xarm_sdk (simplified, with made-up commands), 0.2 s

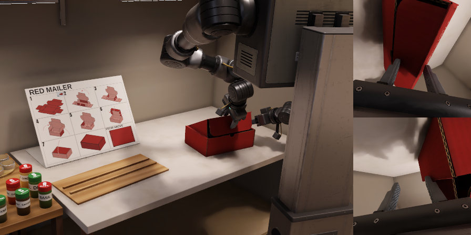R 576 -158 84, 82 33 -47, -38 93 0, 56. L 487 -6 137, 61 -14 -78, 79 20 58, 52. Base. Camera -1029 741 741, 89 -30 -34, -31 -95 5
right.set_servo_cartesian([575.5, -158.1, 83.8, -180.0, 62.2, -157.7])
right.set_gripper_position(431)
left.set_servo_cartesian([487.0, -6.3, 136.8, 143.4, 13.4, 94.5])
left.set_gripper_position(404)
base.move(0.0, 0.0, 0.0)

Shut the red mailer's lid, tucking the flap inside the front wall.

right.set_servo_cartesian([575.9, -157.9, 83.4, -180.0, 62.1, -157.7])
right.set_gripper_position(433)
left.set_servo_cartesian([489.2, -4.7, 126.4, 141.1, 13.3, 93.4])
left.set_gripper_position(397)
